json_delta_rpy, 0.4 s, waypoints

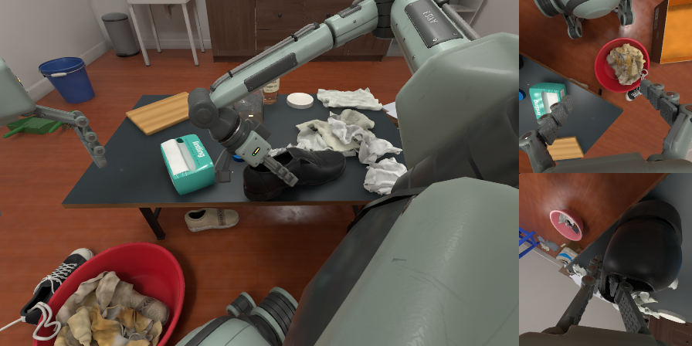R 335 -366 49, -40 -51 -76, 91 -32 -26, 12. L 481 -11 186, 0 0 -100, 0 100 0, 116. Camera 125 -58 425, 49 -51 -70, -72 -70 0

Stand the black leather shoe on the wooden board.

{"right": {"position": {"x": 2.7, "y": -1.2, "z": 59.2}, "rotation": {"roll": 0.5, "pitch": 0.3, "yaw": -1.6}, "grip": 0.00}, "left": {"position": {"x": -0.3, "y": 0.1, "z": 0.0}, "rotation": {"roll": 0.1, "pitch": 0.0, "yaw": 0.0}}}
